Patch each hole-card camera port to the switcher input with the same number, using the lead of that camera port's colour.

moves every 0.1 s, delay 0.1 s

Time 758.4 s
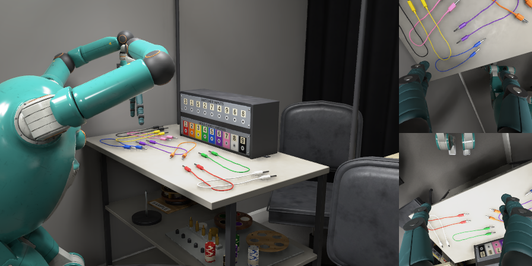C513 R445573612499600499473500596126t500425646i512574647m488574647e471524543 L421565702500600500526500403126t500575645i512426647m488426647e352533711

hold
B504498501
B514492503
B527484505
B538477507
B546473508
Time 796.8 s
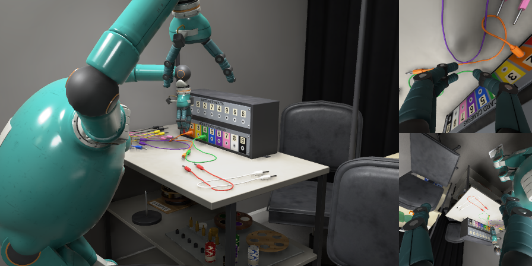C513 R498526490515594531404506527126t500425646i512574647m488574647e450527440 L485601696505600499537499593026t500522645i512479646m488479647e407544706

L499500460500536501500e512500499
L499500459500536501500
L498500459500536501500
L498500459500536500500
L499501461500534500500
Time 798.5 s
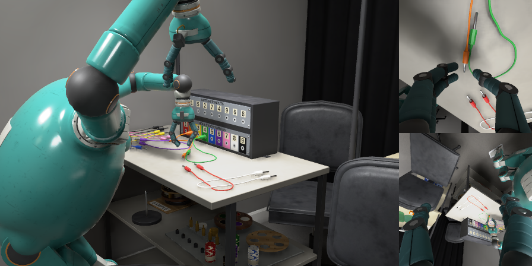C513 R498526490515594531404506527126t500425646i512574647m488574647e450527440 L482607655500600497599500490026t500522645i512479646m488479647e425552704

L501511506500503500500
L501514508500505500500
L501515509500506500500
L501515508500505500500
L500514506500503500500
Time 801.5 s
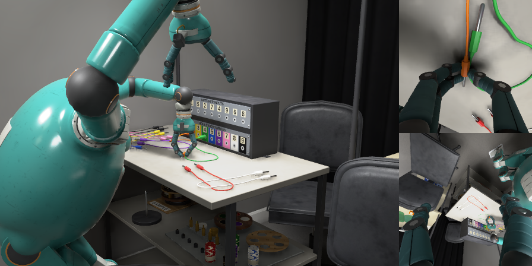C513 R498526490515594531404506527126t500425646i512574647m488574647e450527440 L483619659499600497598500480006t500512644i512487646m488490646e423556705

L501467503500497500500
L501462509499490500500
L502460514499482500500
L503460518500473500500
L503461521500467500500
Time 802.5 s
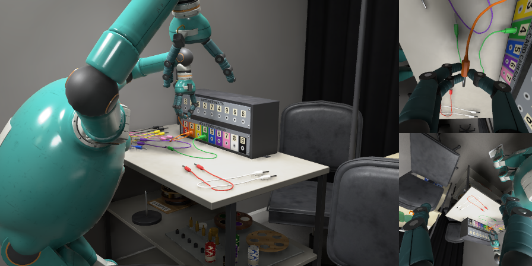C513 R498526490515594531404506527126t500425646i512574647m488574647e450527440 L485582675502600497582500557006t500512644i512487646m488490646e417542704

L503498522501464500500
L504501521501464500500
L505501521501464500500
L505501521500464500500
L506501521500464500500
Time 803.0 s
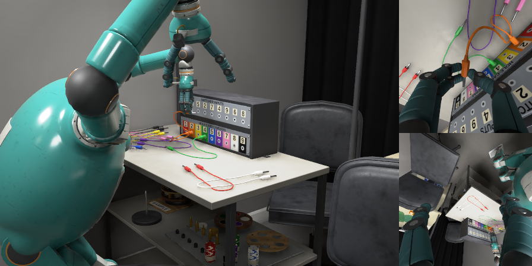C513 R498526490515594531404506527126t500425646i512574647m488574647e450527440 L487580686503600499533500594006t500512644i512487646m488490646e415541704

L507503521500464500500
L508506520501465500500
L509509517501468500500e505500499
L508511514500473500500
L506507509500483499500
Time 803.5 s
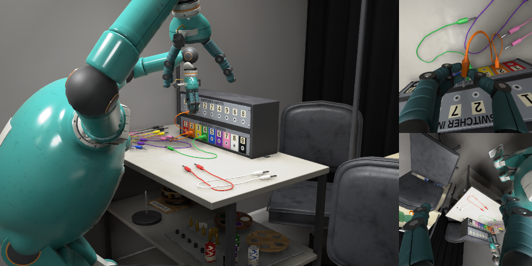C513 R498526490515594531404506527126t500425646i512574647m488574647e450527440 L492583698503600501462500592006t500512644i512487646m488490646e418542704

L503504504500491500500
hold
hold
L500499500
hold
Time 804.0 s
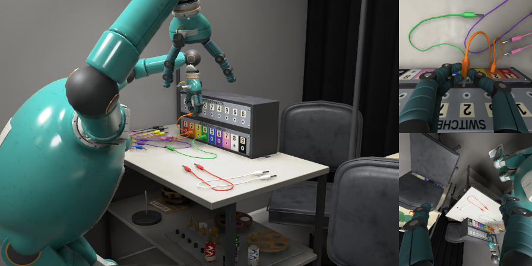C513 R498526490515594531404506527126t500425646i512574647m488574647e450527440 L493585700502600502446500584006t500512644i512487646m488490646e419542704

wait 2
L501500501500499499500
L503500502500498499500
L504500503501497500500
L504501504501497500500
L504501504500497500500
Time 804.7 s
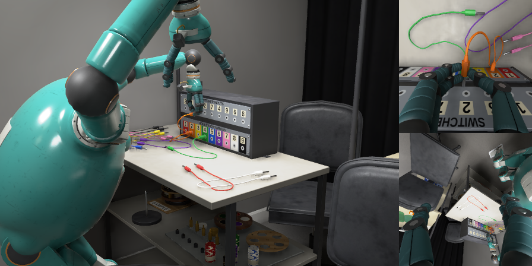C513 R498526490515594531404506527126t500425646i512574647m488574647e450527440 L495585701503600502444500583006t500512644i512487646m488490646e420543704

L504500504500498500500
L504500503500498499500
L504501503500497499500
L503501504501497500500
L504500504501497500500
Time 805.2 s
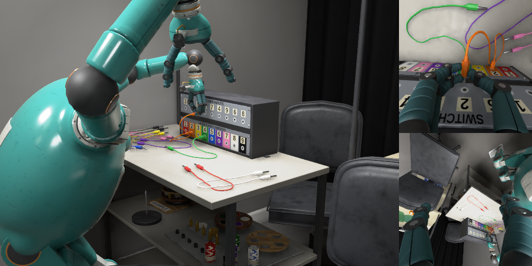C513 R498526490515594531404506527126t500425646i512574647m488574647e450527440 L497585703504600502440500580006t500512644i512487646m488490646e421543704

L504500504
L504500503
L504500503
L504500503
L503500502
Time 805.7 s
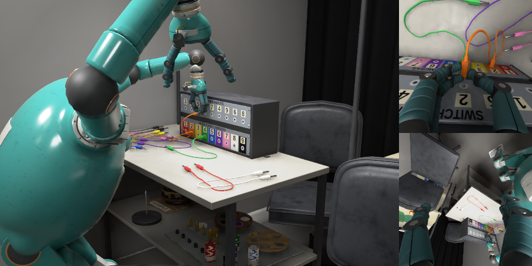C513 R498526490515594531404506527126t500425646i512574647m488574647e450527440 L499585705504600503438500578006t500512644i512487646m488490646e424544703

L502500501
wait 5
L501500500
hold
hold
L504500502
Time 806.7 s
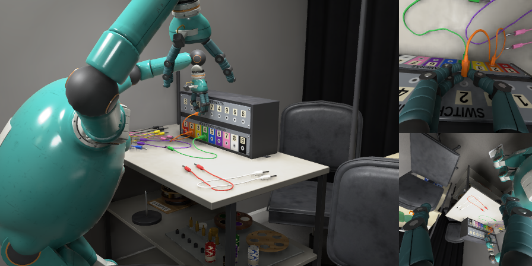C513 R498526490515594531404506527126t500425646i512574647m488574647e450527440 L500585706504600503438500578006t500512644i512487646m488490646e425544703

L506500504
L505500503
hold
hold
hold
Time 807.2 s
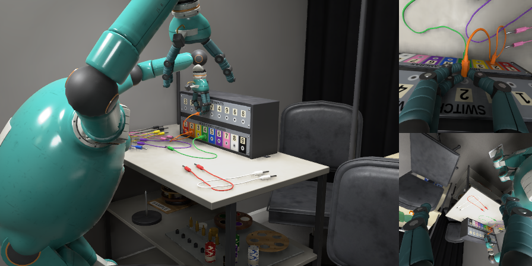C513 R498526490515594531404506527126t500425646i512574647m488574647e450527440 L501585707504600503438500578006t500512644i512487646m488490646e426544703

L500500500
L499500499t500477488i500518492m500518492
Lt500492497i500506498m500506498
Lt500501500i500499500m500499500
Lt500502500i500498500m500498500
Lt500502500i500497500m500497500
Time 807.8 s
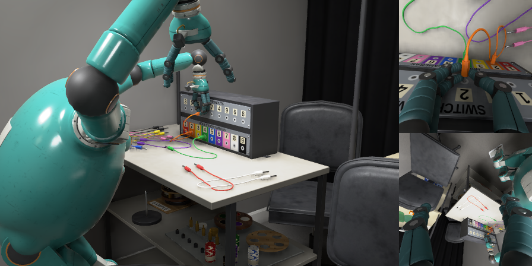C513 R498526490515594531404506527126t500425646i512574647m488574647e450527440 L501585707504600504438500578008t500513645i512486646m488490646e426544703

Lt500503499i500496500m500496500
Lt500506500i500495500m500490500
Lt500506500m500489500
Lm500493500
L500500500m500498500
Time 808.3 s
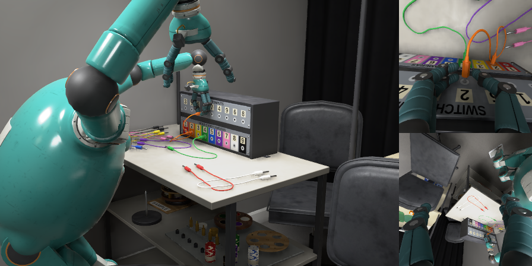C513 R498526490515594531404506527126t500425646i512574647m488574647e450527440 L501585706504600503438500578024t500521645i512480646m488479646e426544703

hold
hold
L496500497500503500500
L493500495499505500500
L493500495499505501500
L495500496500504501500
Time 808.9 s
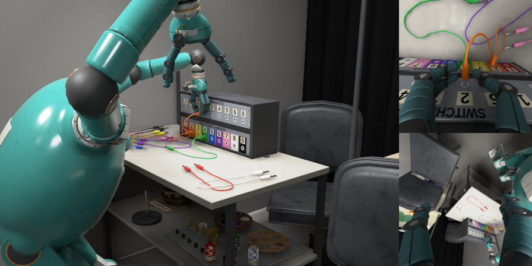C513 R498526490515594531404506527126t500425646i512574647m488574647e450527440 L499585705504600503442500581025t500522645i512480646m488479646e424544703

L497500497500503500500
hold
hold
Lt500497500i500503500m500503500
Lt500496500i500504500
Li500504500m500503500
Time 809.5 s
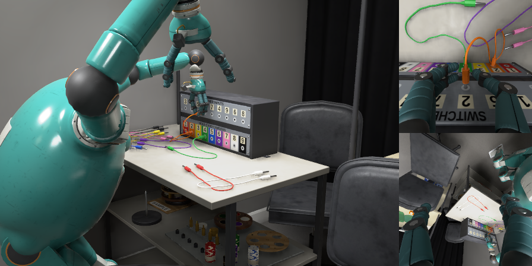C513 R498526490515594531404506527126t500425646i512574647m488574647e450527440 L498585704504600502444500583022t500520645i512481646m488480646e423544703

Lt500496500i500504500m500503500
Lt500496500i500504500m500503500
Lt500496500i500504500m500503500
Lt500496500i500504500m500503500
Lt500501500i500504500m500503500
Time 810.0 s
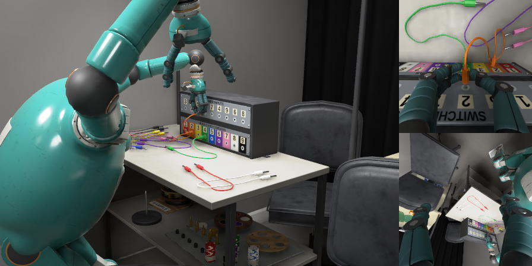C513 R498526490515594531404506527126t500425646i512574647m488574647e450527440 L498585704504600502444500583012t500515645i512487646m488484646e423544703

Li500505500m500503501
Li500499500m500504501
Li500499500m500504500
hold
Lt500488495i500510496m500509496
Lt500477489i500519492m500517492
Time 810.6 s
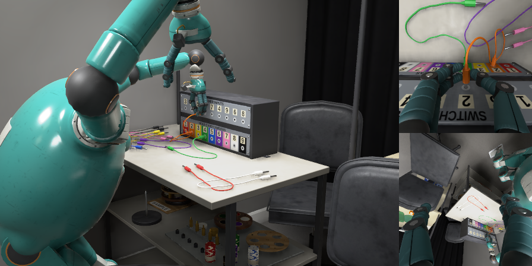C513 R498526490515594531404506527126t500425646i512574647m488574647e450527440 L498585704504600502444500583011t500517645i512488647m488488647e423544703

Lt500470482i500524487m500524487
Lt500472483i500522488
Lt500472484i500523488
hold
hold
L504500503
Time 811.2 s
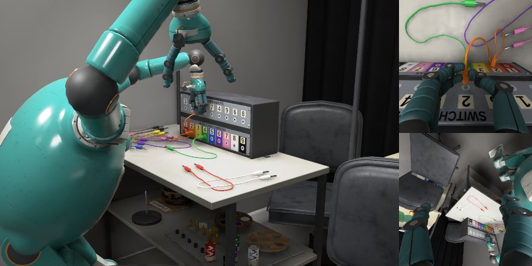C513 R498526490515594531404506527126t500425646i512574647m488574647e450527440 L498585704504600502444500583005t500513644i512491645m488489646e423544703

L507500506
L509501508
L510501508
L511501508
L510501508
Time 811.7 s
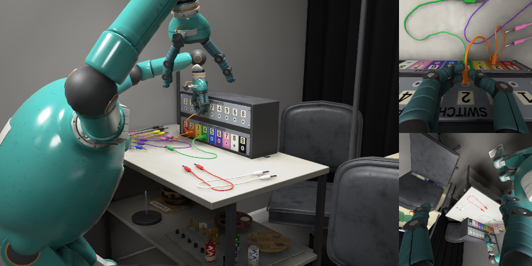C513 R498526489515594531404506527126t500425646i512574647m488574647e450527440 L500585706503600502445500583005t500513644i512491646m488489646e426545703

L508501506
L507501506
hold
hold
L502501502
L498501499
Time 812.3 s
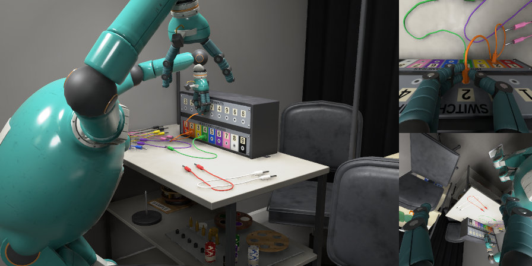C513 R498526489515594531404506527126t500425646i512574647m488574647e450527440 L501585706502600502445500583005t500513644i512491646m488489646e428545702

L498502499
hold
hold
L500500500
hold
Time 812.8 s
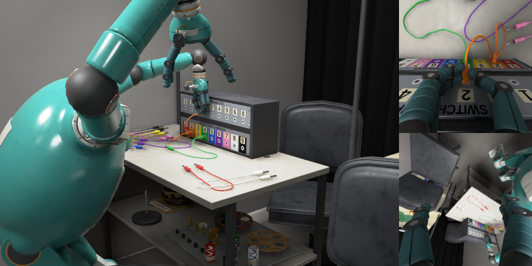C513 R498526490515594531404506527126t500425646i512574647m488574647e450527440 L501585706504600503444500583005t500513644i512492645m488489646e426545703

hold
hold
L500500500
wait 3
Lt500473485i500522489
Lt500481491i500514493m500515493
Lt500496498i500500499m500502498
Lt500505501i500491501m500494500
Lt500506502i500490501m500493501
Lt500506502i500491501m500494501
L500499500t500507501i500493500m500494500
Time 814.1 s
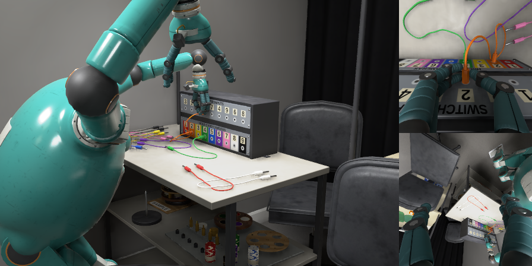C513 R498526490515594531404506527126t500425646i512574647m488574647e450527440 L501585706504600502444500583015t500517645i512485646m488484646e426545703

L500497500t500504500i500496500
L499493499i500498500m500498500
L496486499500501500500
L491482498500503500500
L480486495500509500500
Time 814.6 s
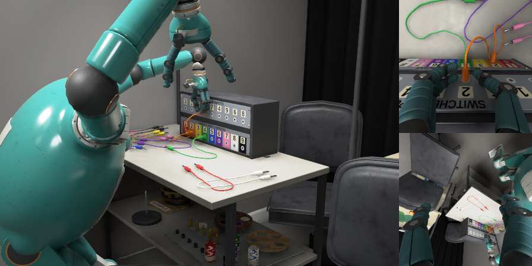C513 R498526490515594531404506527126t500425646i512574647m488574647e450527440 L500582706504600502445500583026t500522646i512479646m488479647e426544703

L468493492500516500500
L458498490500523500500
L452499489500527500500
L450500488500529500500
L451502488499530500500
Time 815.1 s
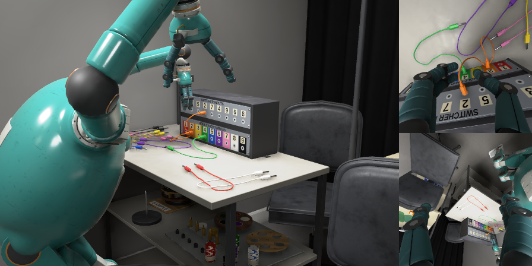C513 R498526490515594531404506527126t500425646i512574647m488574647e450527440 L482578702505600502475499597026t500522646i512479646m488479647e407539705

L451509488499530500500
L450517489499530500500e444479480
L450527489500530500500e447483477
L452533489500530499500
L454536490499528500500
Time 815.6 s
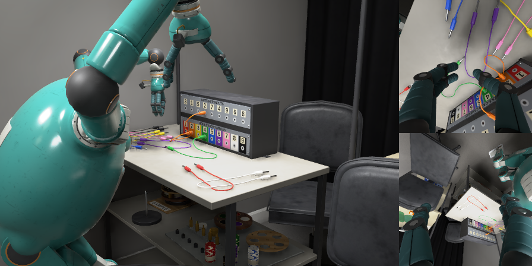C513 R498526490515594531404506527126t500425646i512574647m488574647e450527440 L457584696506600499526500597026t500523646i512479646m488479647e376528696

L459537491499525500500
L471535494500518500500
L483530496500511500500
L493519499
L498510500500501501500
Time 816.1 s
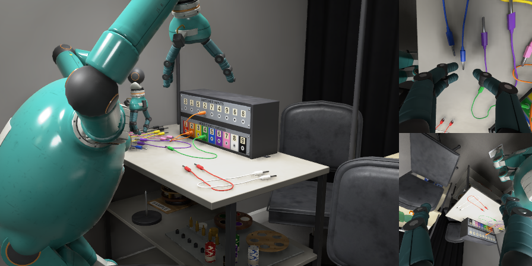C513 R498526490515594531404506527126t500425646i512574647m488574647e450527440 L436604690506600495565500576026t500523646i512479646m488479647e361523686

hold
hold
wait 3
L500500501
hold
hold
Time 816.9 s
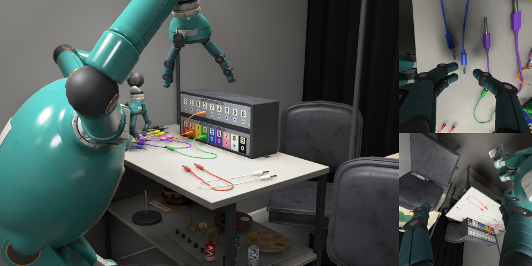C513 R498526490515594531404506527126t500425646i512574647m488574647e450527440 L435607690505600495566500575026t500523646i512479646m488479647e362523686

hold
L499504500
L498508500
L496512501500499500500
L495514502500498500500
L495515502500498500500
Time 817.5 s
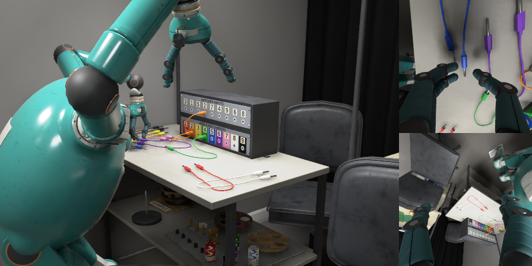C513 R498526490515594531404506527126t500425646i512574647m488574647e450527440 L434610691505600495566500575026t500523646i512479646m488479647e362523686

L495515502
L497514501500499500500
L499512500e502504504
L500509500
L500506500
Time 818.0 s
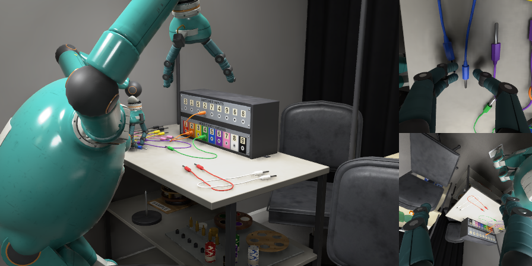C513 R498526490515594531404506527126t500425646i512574647m488574647e450527440 L432618691505600495564500577026t500523646i512479646m488479647e364524688

hold
L500501500
Lt500496500i500504500m500504500
Lt500495500m500505500
Lt500495500i500504500m500505500
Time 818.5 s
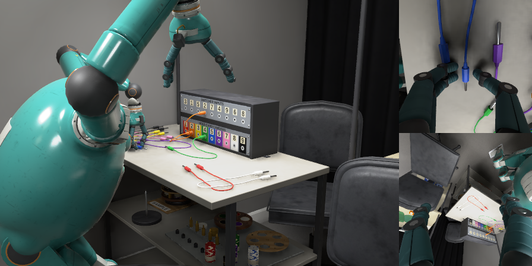C513 R498526490515594531404506527126t500425646i512574647m488574647e450527440 L432619691505600495564500577026t500522646i512479646m488479647e364524688

Lt500495500i500504500m500505500
Lt500495500i500504500m500505500
Lt500495500i500504500m500505500
Lt500495500i500504500m500506500
Lt500500499i500505500m500500499
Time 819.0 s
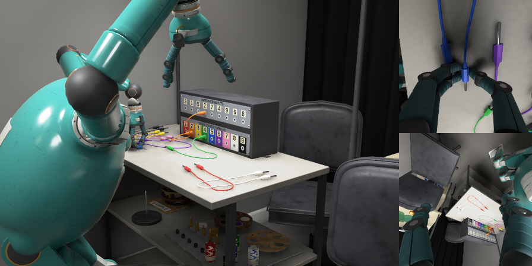C513 R498526490515594531404506527126t500425646i512574647m488574647e450527440 L432619691505600495564500577011t500514646i512485646m488486647e364524688

Lt500493497i500504499m500506498
Lt500480490i500513494m500515493
Lt500470483i500521490m500523489
Li500521489m500523488
Lt500478488i500516492m500519491
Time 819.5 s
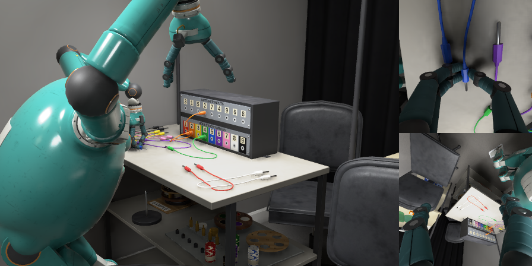C513 R498526490515594531404506527126t500425646i512574647m488574647e450527440 L433619691505600495564500577007t500512645i512487646m488488647e364524688

Lt500480490i500516493m500518492
hold
hold
L502500498
L504500495
L509499488
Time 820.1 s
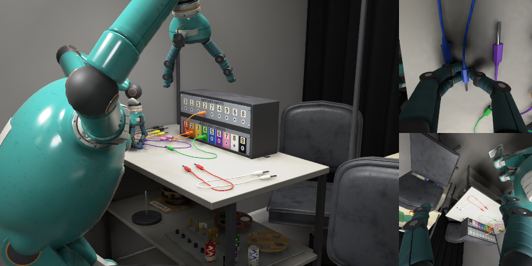C513 R498526490515594531404506527126t500425646i512574647m488574647e450527440 L433619691505600495564500577007t500511645i512487646m488488646e365524688

L514497482
L517497479
L519498478
L519499478
L518500477500500499500
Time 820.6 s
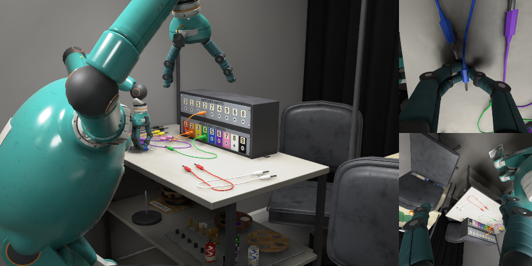C513 R498526490515594531404506527126t500425646i512574647m488574647e450527440 L439618683505600495564500577007t500511645i512487646m488488646e371526693

L518500477
L518499477
L518499478
L518499478
L518500478499500500500
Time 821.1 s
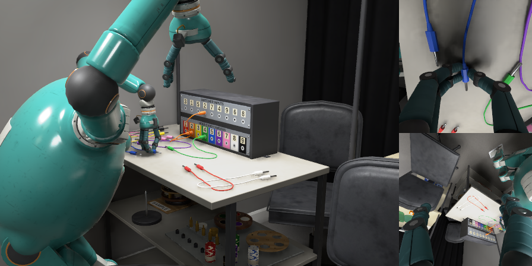C513 R498526490515594531404506527126t500425646i512574647m488574647e450527440 L450618669506600496564500577007t500511645i512487646m488488646e383532700

L518500477
L517500478
L516501480
L511501486e519514505
L506500493
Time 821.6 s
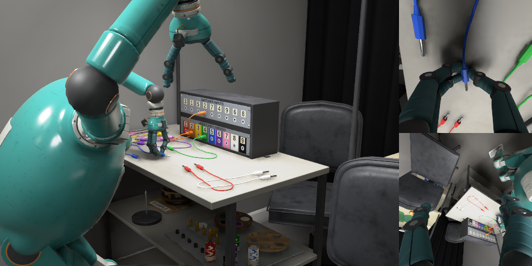C513 R498526490515594531404506527126t500425646i512574647m488574647e450527440 L459618658505600495564500577007t500511645i512487646m488488646e399539705

L502497497
L501490499
L501481500500499500500
L503473502501497499500
L508473504502491499500
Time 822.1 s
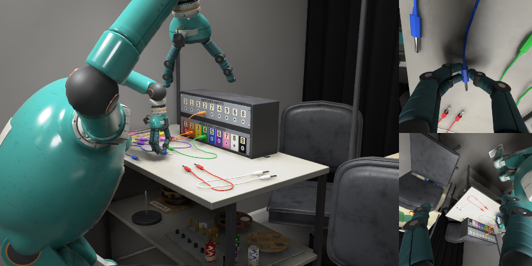C513 R498526490515594531404506527126t500425646i512574647m488574647e450527440 L461614656505600495563500577007t500511645i512487646m488488646e401540705

L513478506503483498500
L517487508505475498500
L519495509507470498500
L521500510508468498500
L521501510509467499500e537512498
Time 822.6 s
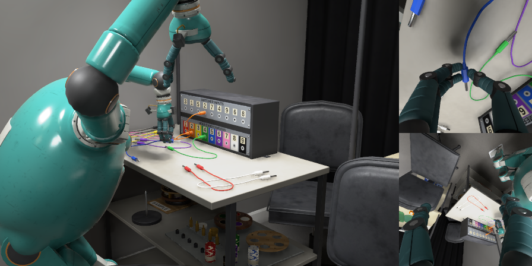C513 R498526490515594531404506527126t500425646i512574647m488574647e450527440 L468604660508599506532491594007t500511645i512487646m488488646e407542705

L521500509509466501500e540511496
L521500509508467501500
L520503509508469502500
L518507509507472503500
L513514506505479502500
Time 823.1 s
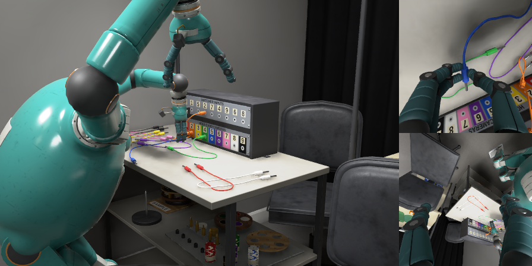C513 R498526490515594531404506527126t500425646i512574647m488574647e450527440 L480604665497597524472476593007t500511645i512487646m488488646e427548703

L508519504503488501500
L503516502501495501500
L501510500
L500505500500500499500
hold
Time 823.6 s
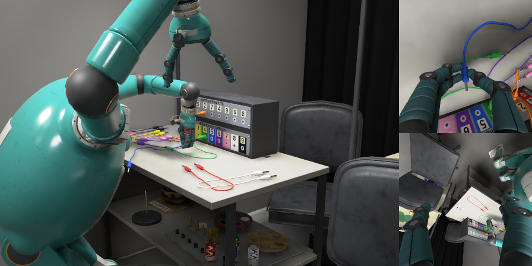C513 R498526490515594531404506527126t500425646i512574647m488574647e450527440 L484612667488595527454470583007t500511645i512487646m488488646e434554701

hold
hold
L501500502
L503500505
L508500510
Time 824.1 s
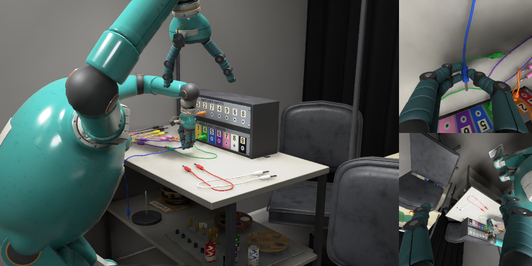C513 R498526490515594531404506527126t500425646i512574647m488574647e450527440 L484612668489596528454471584007t500511645i512487646m488488646e434554701

L512500515
L514500518t500480490i500517492
L515499519
L515499519501500500500
L515500520
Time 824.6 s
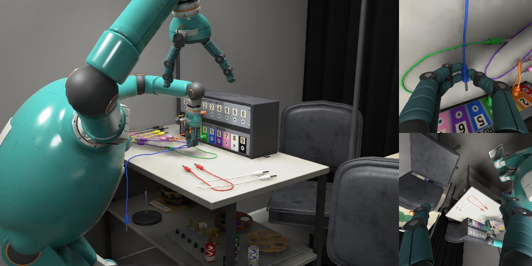C513 R498526490515594531404506527126t500425646i512574647m488574647e450527440 L490612676489596527453471584007t500512645i512487646m488488646e434554701

L515500520
L515500519e504498498
L514500518e504496498
L513500517e505500498
L509500512
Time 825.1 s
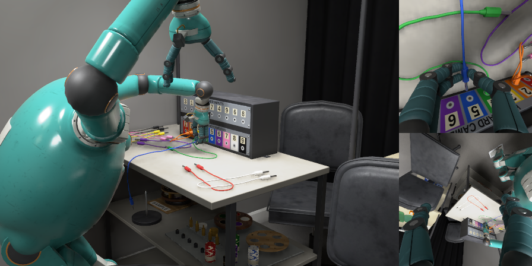C513 R498526490515594531404506527126t500425646i512574647m488574647e450526440 L498612686489595528453470583007t500512645i512487646m488488646e436553700

L505499506
L502499503
hold
hold
hold
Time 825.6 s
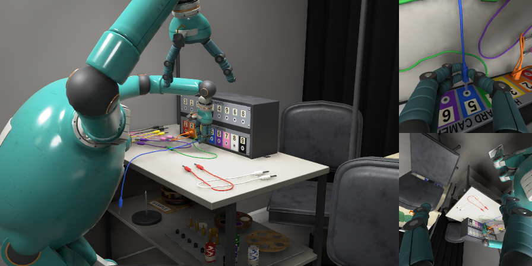C513 R498526490515594531404506527126t500425646i512574647m488574647e450527440 L501612690489595528454470583007t500512645i512487646m488488646e437554700

hold
hold
L502500501
L504500502
L504500503500499501500
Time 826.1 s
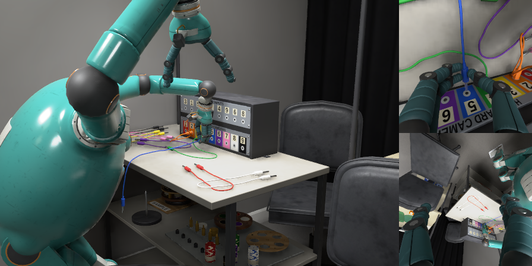C513 R498526490515594531404506527126t500425646i512574647m488574647e450527440 L501612690489595528453470583007t500512645i512487646m488488646e437554700

L504500503
L504500503
L504500503
L504500503
L504500503
